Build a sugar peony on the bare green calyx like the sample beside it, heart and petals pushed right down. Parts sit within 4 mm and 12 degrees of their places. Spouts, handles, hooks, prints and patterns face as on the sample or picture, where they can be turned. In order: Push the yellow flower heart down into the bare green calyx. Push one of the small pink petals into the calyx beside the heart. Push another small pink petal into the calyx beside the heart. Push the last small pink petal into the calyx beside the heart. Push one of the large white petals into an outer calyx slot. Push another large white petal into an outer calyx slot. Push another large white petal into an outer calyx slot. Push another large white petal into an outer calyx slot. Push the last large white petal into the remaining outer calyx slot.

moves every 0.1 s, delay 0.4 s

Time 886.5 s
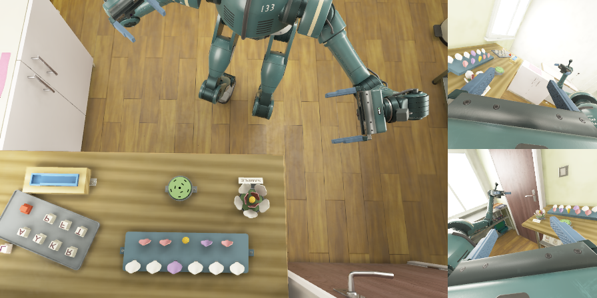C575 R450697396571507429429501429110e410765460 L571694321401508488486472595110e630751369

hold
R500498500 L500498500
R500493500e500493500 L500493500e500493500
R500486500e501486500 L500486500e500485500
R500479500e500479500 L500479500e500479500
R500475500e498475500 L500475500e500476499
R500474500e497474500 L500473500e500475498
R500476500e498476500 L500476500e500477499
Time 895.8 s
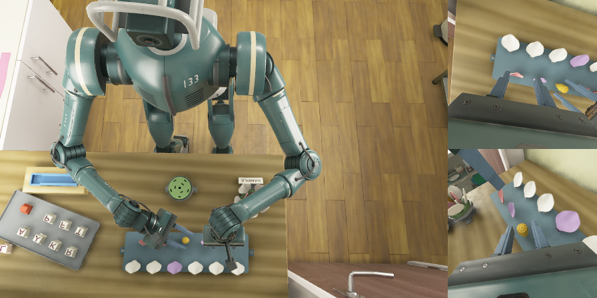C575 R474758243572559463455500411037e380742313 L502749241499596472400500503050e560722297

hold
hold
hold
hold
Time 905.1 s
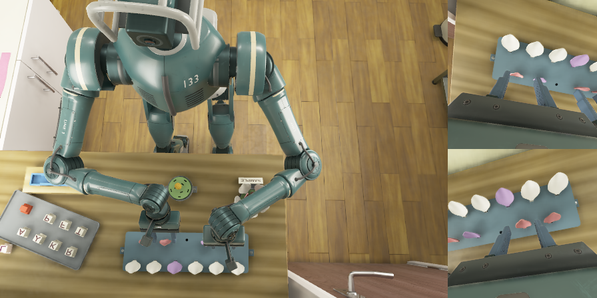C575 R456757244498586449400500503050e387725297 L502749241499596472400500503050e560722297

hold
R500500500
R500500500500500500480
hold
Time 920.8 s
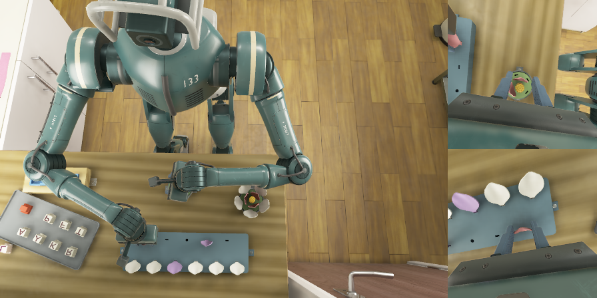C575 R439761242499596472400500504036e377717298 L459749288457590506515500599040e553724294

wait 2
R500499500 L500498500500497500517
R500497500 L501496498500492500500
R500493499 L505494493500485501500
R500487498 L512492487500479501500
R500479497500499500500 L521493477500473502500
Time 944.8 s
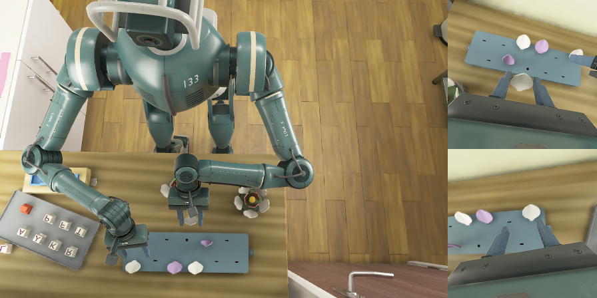C575 R434750232504586449400500493058e373721302 L475744260499579438400501503045e550714289

R501501500 L499509502e497495499
L500505500e499493499
L500503500e500490498
L500502500e499490498
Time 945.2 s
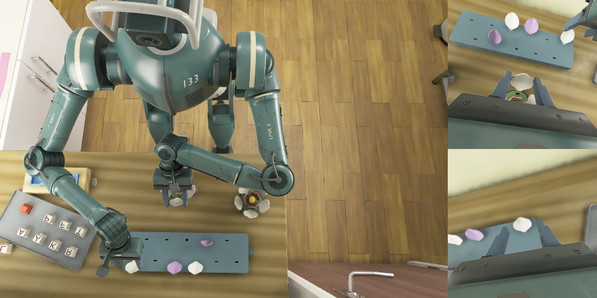C575 R430753226499586449400500503058e374721301 L465751272500577436400502503045e537706284

L500502500e497493499
hold
L500501500
hold
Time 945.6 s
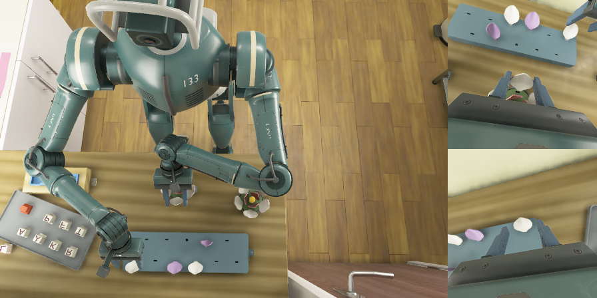C575 R430753226499586449400500503058e374721301 L465754273499577436400501503045e536702283

hold
hold
L501501501
L501502502
L501504503500500501500
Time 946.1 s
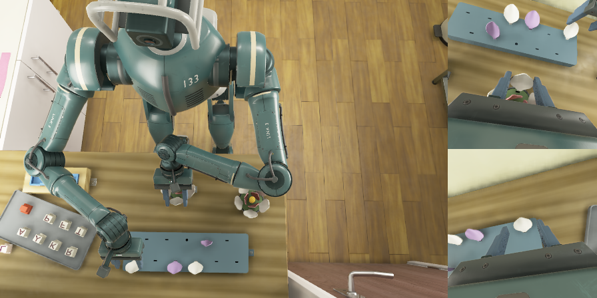C575 R430753226499586449400500503058e374721301 L465754273499577436400501503045e536702283

L501504503
L501503502
L500503501
L500505500
L500506500
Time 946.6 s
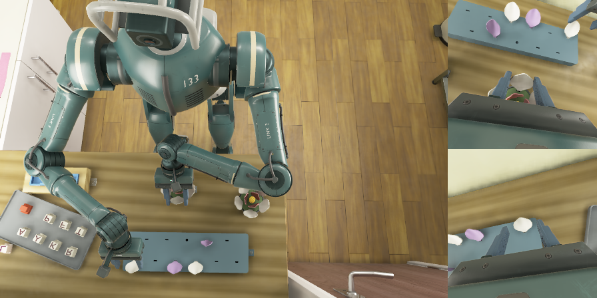C575 R430753226499586449400500503058e374721301 L465755274499577436400501503045e536702283

L500506500
L500507500
L500507500
L500507500500500500500
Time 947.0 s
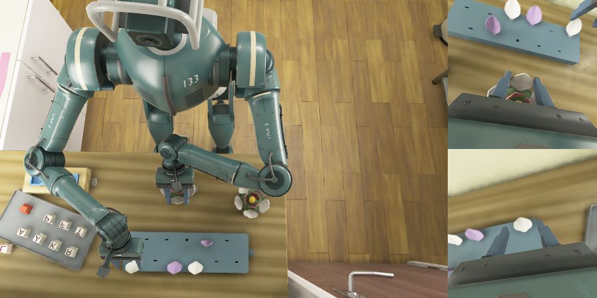C575 R430753226499586449400500503058e374721301 L465757274499577436400500503045e536703283

L500506501
L500507502
L500509503
L500511504
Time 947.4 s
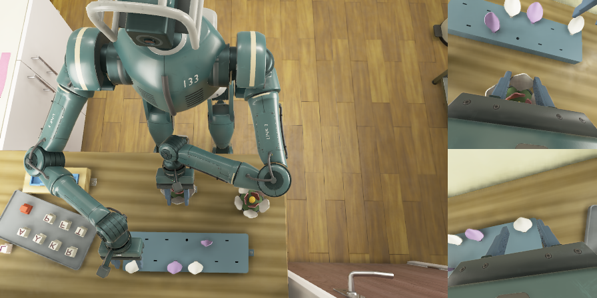C575 R430753226499586449400500503058e374721301 L465759274498577436400500503045e536705284

hold
hold
R500502498 L500506502501500500500e498496499
R500505497 L500502500500500500500e497491498
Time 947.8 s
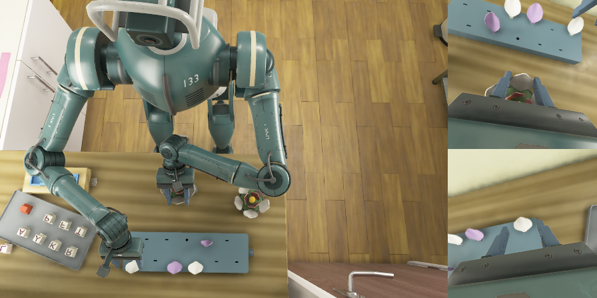C575 R430753226499586448400500503058e374721301 L465759274498576435400500503045e536705284

R501513495 L500501500
R502519494 L500501500500500500510
R502519493 L500501500500500500505
R500515495
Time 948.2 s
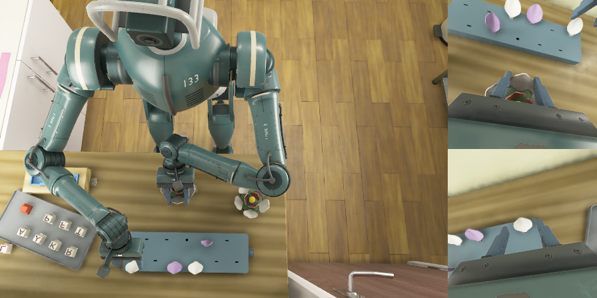C575 R430753226499586448400500503058e374721301 L465759274498575434400500502045e535705283

R499509497
R500504498499500500480
L500499500
R500501500 L500497500
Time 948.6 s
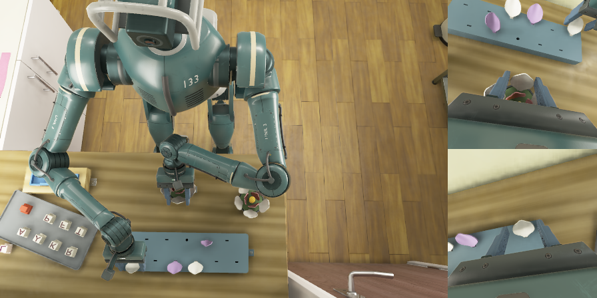C575 R431761223499586449400500503058e376724302 L465760274498575434400500502050e535703283

L500491500
L500486500
L500480500e499480498
R500501501501500500493 L500478500e497473498
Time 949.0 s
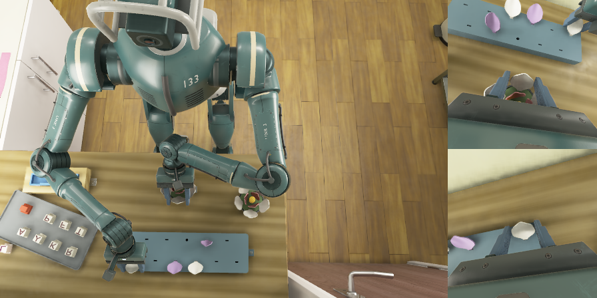C575 R431762222498585448400500503047e377724302 L465759274498575434400500502050e535703283

L500483500e497478499
L500492500
hold
L500499500
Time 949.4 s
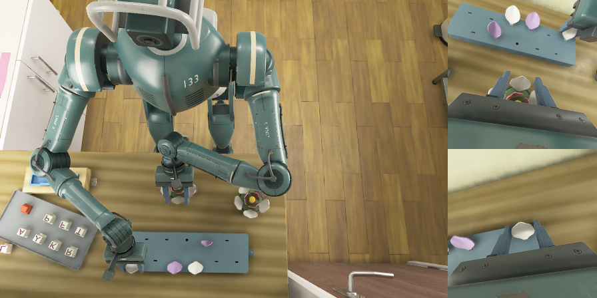C575 R431762222498585448400500503045e376724302 L465752274498575434400500502050e535699283

L500500500
hold
hold
hold
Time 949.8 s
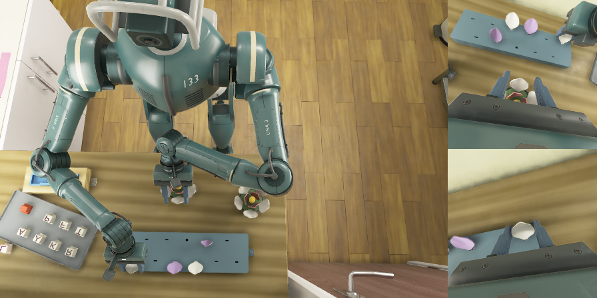C575 R431762222498585448400500503045e377724302 L465749274498575434400500502050e535693282

R500499500 L500500499501500500508
R500498500 L501500497502500500500
R500492499 L503501491503500500500
R500485498 L505501483505500500500
R500474497500499500500 L508501473506500500500
R501469497500497500500 L511501463507501500500
R502461500499490500500 L514502454507501500500
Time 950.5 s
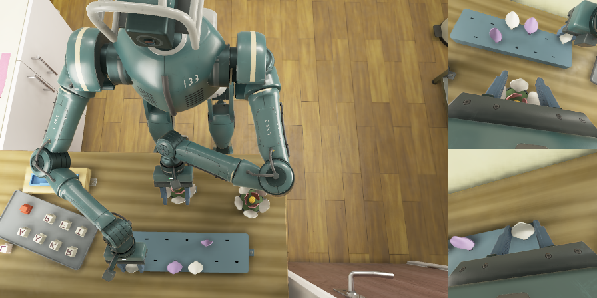C575 R431762222498586448400500503045e377724302 L466749272499577436400500502058e536693283

R504455506499482500500 L516501448507500500500
R508456520498473500500e492490500 L516502446507500500500e511497503
R513463534498465499500e474489512 L516503447507500500500e505498502
R515478546498461498500e467490518 L515504451506500500500e500501500
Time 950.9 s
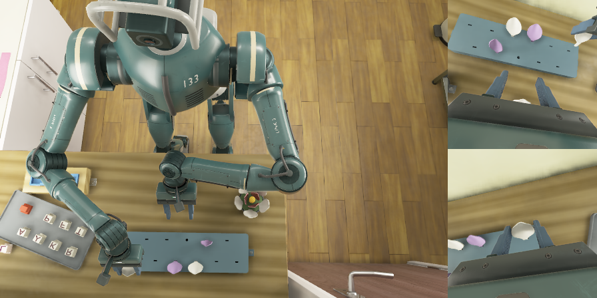C575 R431751221500586448400500499045e376720300 L469750260499582443400500503058e543692284

R517488553498459498500e471497520 L512505459505500501500e496504499
R521496556499458498500 L508507470504501500500
R523499555499458497500 L505508481502501500500
R526500556500458497500 L502507490
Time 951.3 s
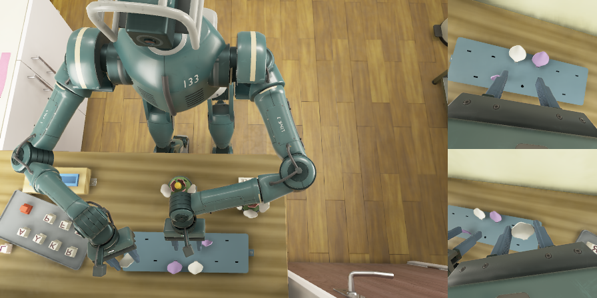C575 R435733232522584450409499458045e369714302 L476751237499588452400501503058e547692285

R529500554500459497500 L501504496
R532499552500459497500
R533499551500458497500
R534500550501458497500
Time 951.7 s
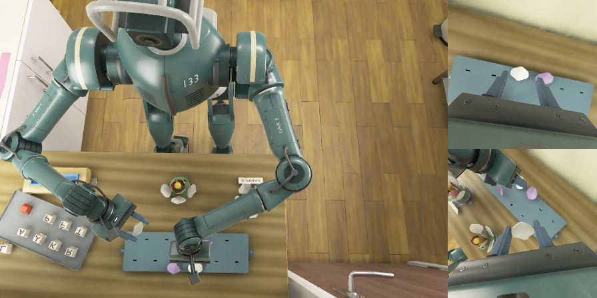C575 R444732255549582470450499414045e360714309 L478754225498590457400500504058e545694284

R535502548501459497500
R535509546501459497500
R532518542502460497500
R523530532502466498500
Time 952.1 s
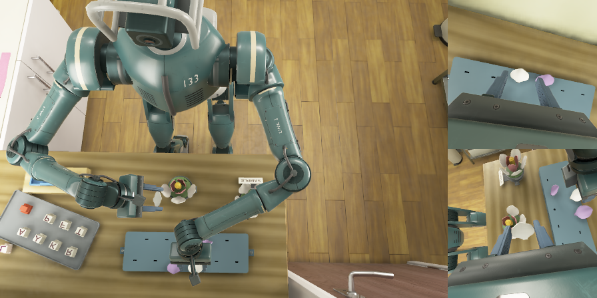C575 R458731276560580504508499400045e363717308 L479755225498590456400500504058e545694284

R515538521501472498500
R506537509500482499500
R501529502500490499500
R499518499
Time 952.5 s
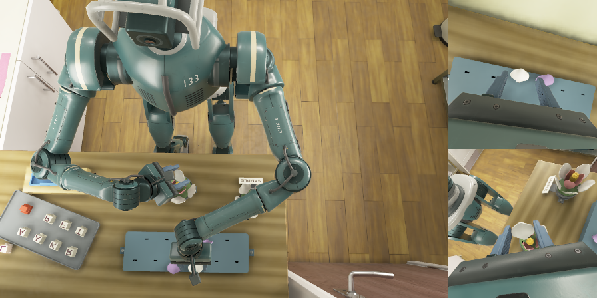C575 R474739296548577542566500425045e382724299 L479755225498590456400500504058e545694284

R499509499
R499504499
R500503499
R500502500
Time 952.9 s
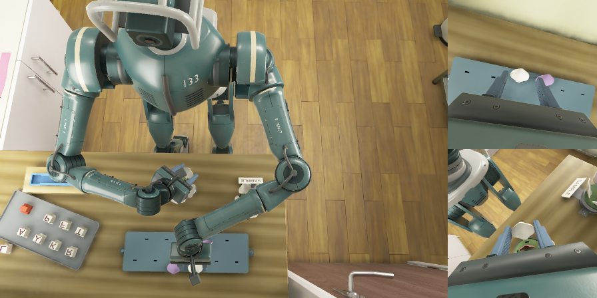C575 R475751298540576551579499438045e387729300 L478755225498590456400500504058e545694284

R500502500
hold
hold
hold
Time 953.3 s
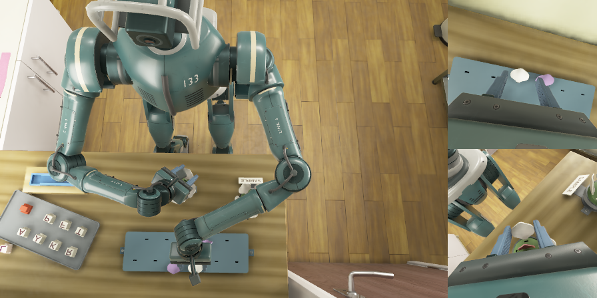C575 R475753298540576550579499438045e386729300 L479755225498590456400500504058e545694284

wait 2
R500501499
R498503498500500501500
R497504498
R498504498
R499503499
R500504499
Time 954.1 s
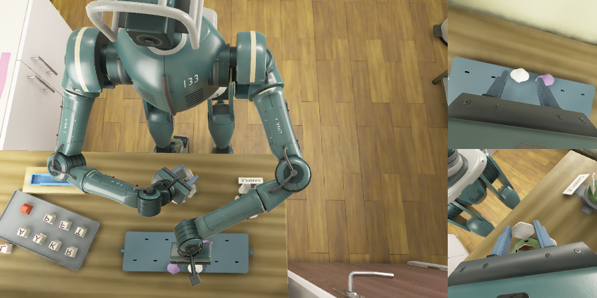C575 R475753298540576550579499438045e386729300 L479755225498590456400500504058e545694284

R500505500
R500506500
R500506500
R500506500
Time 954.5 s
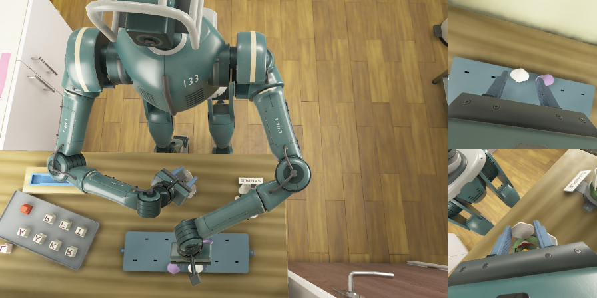C575 R474755297540577550579500438045e386730300 L479755225498590456400500504058e545694284

R500506500
R500506500
R499506499
R499507498
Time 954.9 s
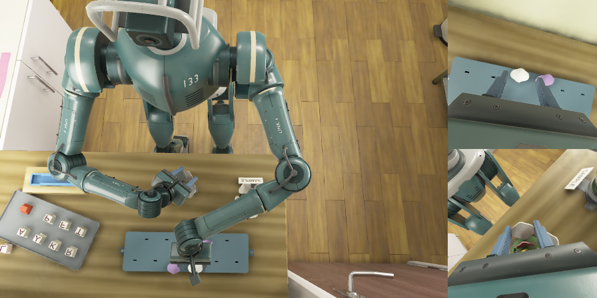C575 R474757297540577550579500438045e386730301 L479755225498590456400500504058e545694284

R498509497
R498510497
hold
R498511497
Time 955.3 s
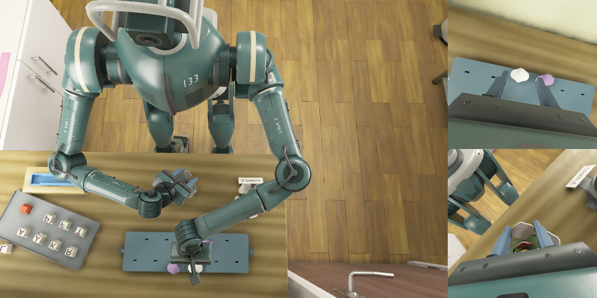C575 R474758297540577550579500438045e386731301 L479755225498590456400500504058e545694284

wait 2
R499506499499500501500 L500503498
R500502500500500500500 L500506497
L501513495
R500501500500500500510 L502519494
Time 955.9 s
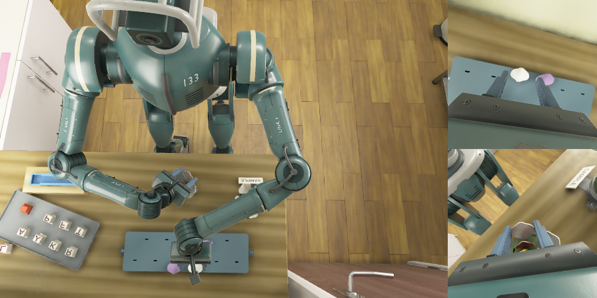C575 R474758297540576551579499438045e386731302 L479755225498590456400500504058e545694284

R500501500500500500505 L502520494
L501516495
R500500500 L500509498
L499504499500500500480
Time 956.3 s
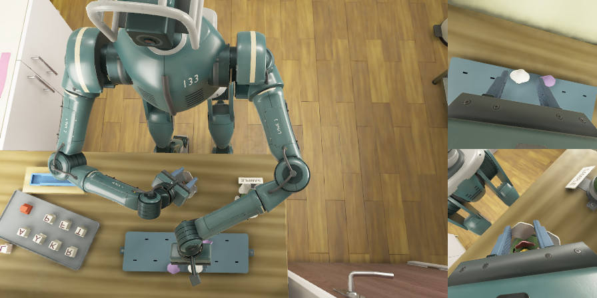C575 R474758297541576551579499439045e386731302 L479759224498590456400500504058e544697284

R500499500
R500497500 L500501500
R500491500
R500485500
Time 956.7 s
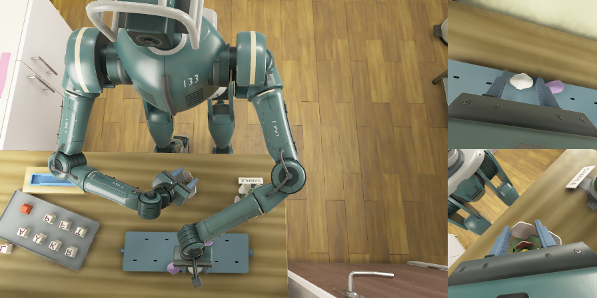C575 R474759297541576551579499439050e386732302 L479764222498590456400500504058e543699284

R500480500
R500479500 L499501500501500500493
R500484500
R500491500
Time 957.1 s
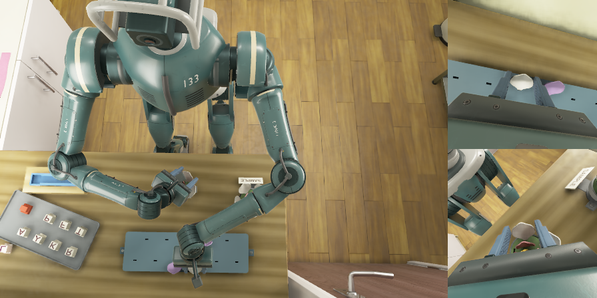C575 R474757297540576551579499438050e386731301 L479764222499590456400500503045e543699284

hold
hold
hold
R499500499500504500500 L499499500
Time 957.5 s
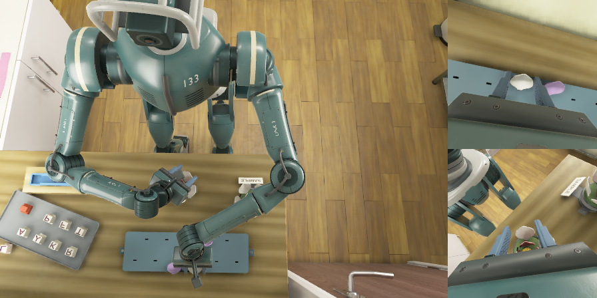C575 R474749297541576551579499438050e386728299 L479764222499590457400501503045e543699284

R496499498500510501500 L499497500
R490497495499520501500 L499492499
R483495493499529501500 L499484498
R472493489499537502500 L500472497500501501500
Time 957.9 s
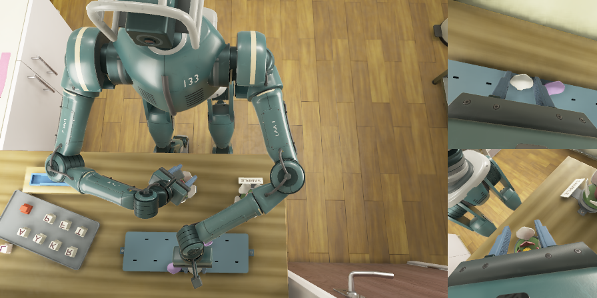C575 R474748297541576551579499439050e386727299 L479764222499590457400501503045e543699284

R463491485500540502500 L500468497499504500500
R458489482500542502500 L499462502499511500500
R454488481500543502500 L496457510499519500500
R453487481500542502500 L493460522498528500500
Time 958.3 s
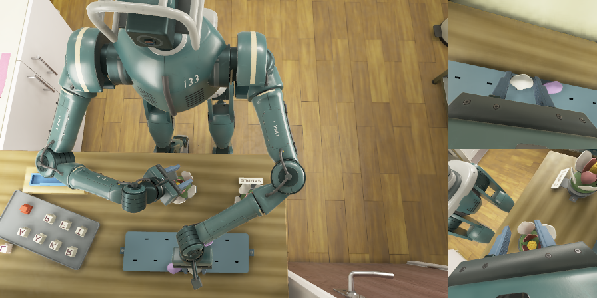C575 R470747295552577538559499420050e376727304 L479761222499590457400500504045e543698284

R452487481501542502500 L488467532498535500500e527486511
R452488480501542502500 L486477541498539500500e527492512
R452489480501542502500 L484484547498540501500e525498512
R455491481502539502500 L483493550498541501500e521502511
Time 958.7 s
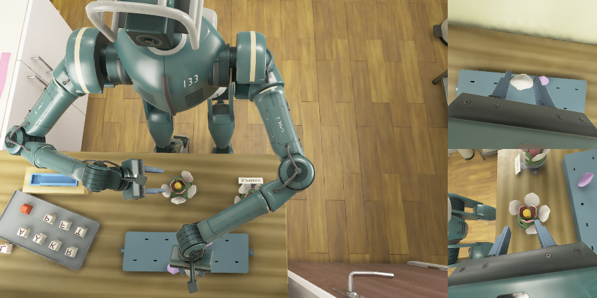C575 R452742288562578501502500400050e354722320 L478746223492590456402500519045e548691285

R460493482502534502500 L483497550498541502500
R468497484501525501500 L484499550499541502500
R478500488500516501500 L484499551500541502500
R489503494500508501500 L483500551500541502500
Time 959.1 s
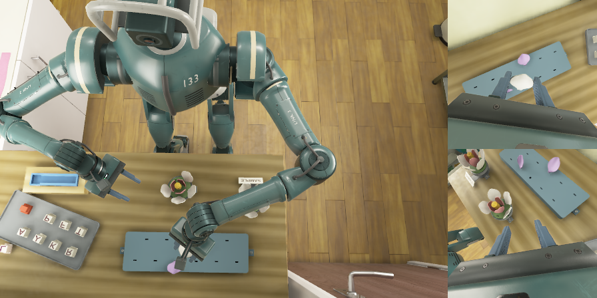C575 R432737281550580466444500417050e341712336 L473735240469588464426501567045e559687290

R497504497 L483500551500541503500
R500503499 L484501552500541503500
L485504551500541502500
L485511549500541502500
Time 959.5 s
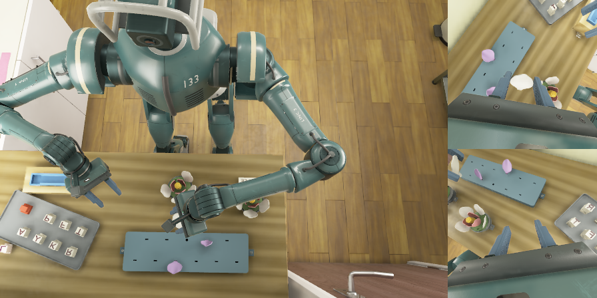C575 R418735275533581451417500444050e338708341 L467733261451586487477502597045e565690293

L487518545501540502500e476515489
L491528536502535502500
L495536525501528502500
L499536513501518501500
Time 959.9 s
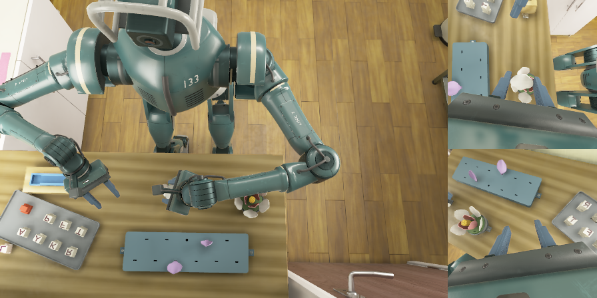C575 R417736274531581450416500446050e338709341 L460734283449584517535502593045e561695291

L501529503500510500500
L501518499500504500500
L500509499
L500505499
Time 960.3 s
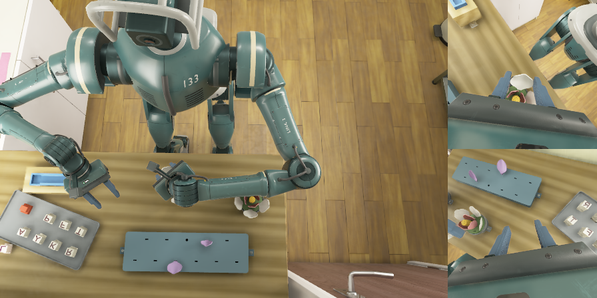C575 R417736274532581450416500446050e338708341 L457747300463582544579503561045e551706287

L500503499
L500502499
L500502500
hold
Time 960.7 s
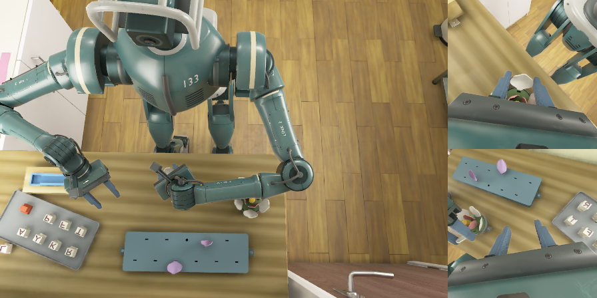C575 R417736274532581450416500446050e338708341 L457753300466582546582502557045e550708288

hold
hold
hold
hold
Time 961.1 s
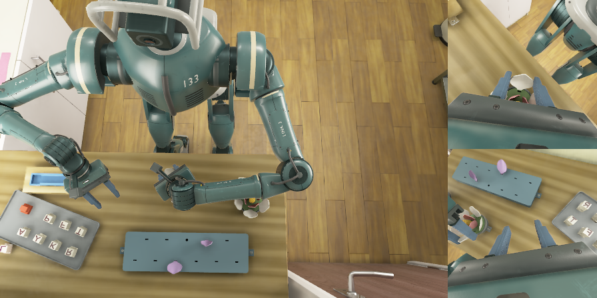C575 R417736274532581450416500446050e338708341 L457754300466582546582503557045e550709288

L501501499500501500500
L503502498501501500500
L504503497
L503502497501500499500
L502502498
L500503499
L500505500
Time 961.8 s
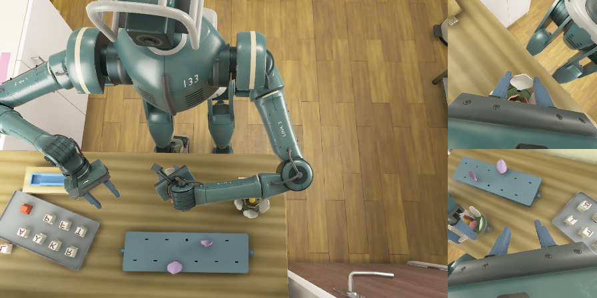C575 R417736274532581450416500446050e338708341 L457755299466582547583502556045e550709288

L500506500
L500506500
L500506500
L500506500
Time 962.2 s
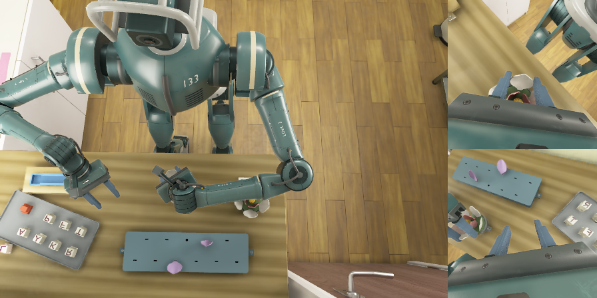C575 R417736274532581450416500446050e338708341 L458756298467582547583501556045e550710288

L500506499
L500506499
L501506498
L502508497
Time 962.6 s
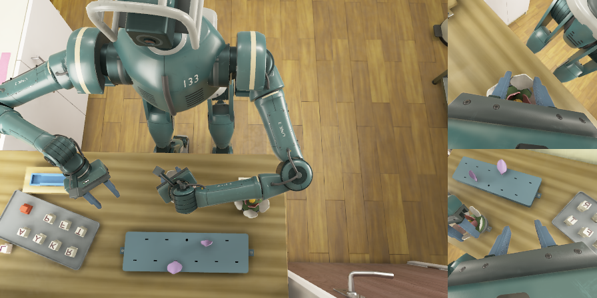C575 R417736274532581450416500446050e338708341 L458758299467582547583501556045e550711288

L502509497
L502510496
hold
hold
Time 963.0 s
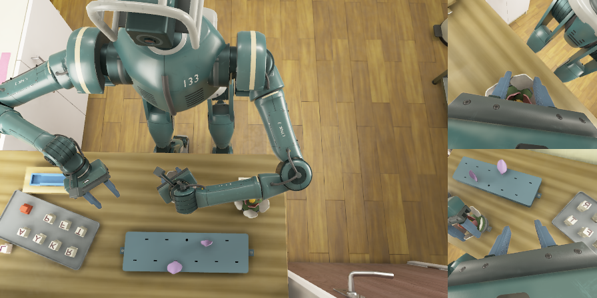C575 R417736274532581450416500446050e338708341 L458760298467582547583501556045e550711288

L501506498
L500503500500500500500
L500502500
L500502500500500500510
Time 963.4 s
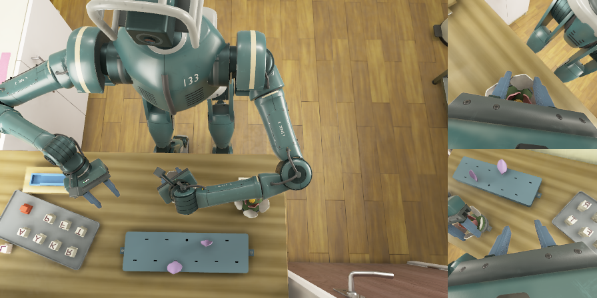C575 R417736274532581450416500446050e338708341 L458760298467581548583501556045e550712288

L500502500500500500505
hold
hold
hold
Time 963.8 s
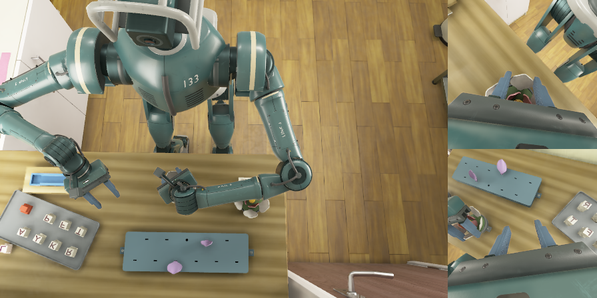C575 R417736274532581450416500446050e338709341 L458759298467581548583501556045e550712288

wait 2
L500498500
L500495500
L500488500
L502482500
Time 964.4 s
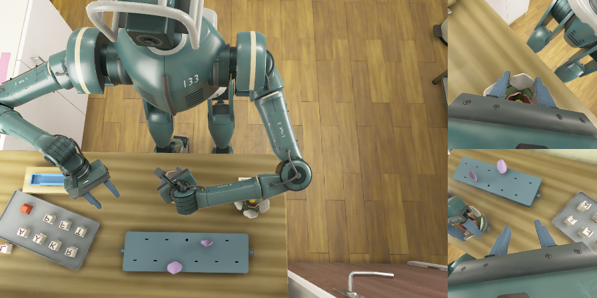C575 R417736274532581450416500446050e338708341 L458760298467581548583501556050e550712289

L510477497499498500500
L520475495500495500515
L529475492501486501500e537484515
L535476490502477501500
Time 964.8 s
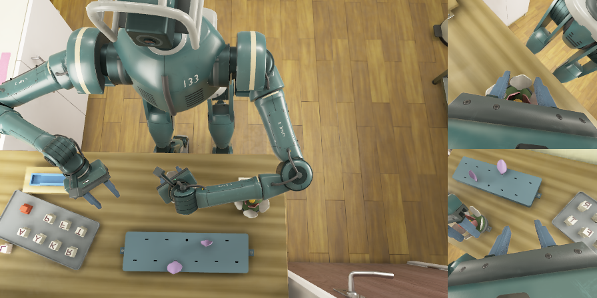C575 R417736274532581450416500446050e338708341 L458756298467581548583501556050e550711288

L538476489502468501500
L538477489502461502500
L537478489501458503500
L538477488501457503500
